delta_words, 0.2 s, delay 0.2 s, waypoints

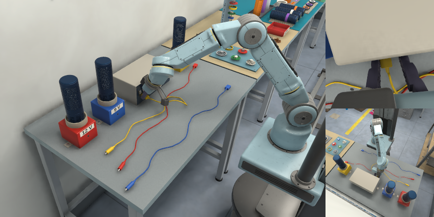R -57 728 989, -38 89 27, 57 0 82, 31. Camera 773, 2 63 78, 100 -3 0

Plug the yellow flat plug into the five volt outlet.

R right 1 up 5 near 4 cw 1
